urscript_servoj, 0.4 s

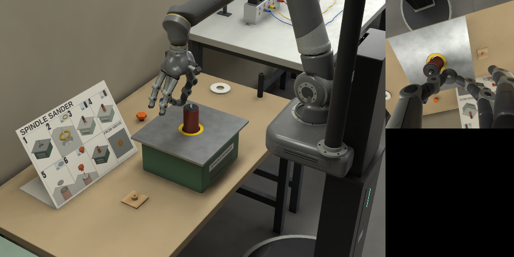R joints 9 13 29 116 -24 62 -64, 492 136 1035, 0 1 -100, 33 95 1, 20, tips 0 -21 175, 30 95 176, 0 22 177, -30 94 177. Torso joints 758. Base. Camera -483 1661 2119, 43 -71 -56, -86 -52 0
servoj([0.1559, 0.2226, 0.5070, 2.0162, -0.4190, 1.0905, -1.1190])
rq_move(222)
set_thumb([0.000, -0.021, 0.175])
set_index([0.030, 0.095, 0.176])
set_middle([0.000, 0.022, 0.177])
set_ring([-0.030, 0.094, 0.177])
set_torso([0.758])
set_base([0.000, 0.000, 0.0000])

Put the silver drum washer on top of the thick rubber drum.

servoj([0.2533, 0.1849, 0.4878, 2.0901, -0.3995, 1.0555, -1.3907])
rq_move(247)
set_thumb([0.000, -0.014, 0.173])
set_index([0.030, 0.095, 0.175])
set_middle([0.000, 0.012, 0.174])
set_ring([-0.030, 0.095, 0.176])
set_base([0.000, 0.000, -0.0001])
